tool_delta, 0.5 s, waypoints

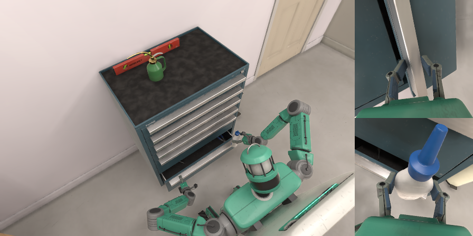R 339 1497 855, -64 57 51, 63 1 78, 74. L -107 1648 586, -29 49 83, 26 87 -42, 35. Base. Camera 2039, -7 81 58, 100 8 0

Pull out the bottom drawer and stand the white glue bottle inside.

R501500498500500500494 L535595333499500499491 B500500500
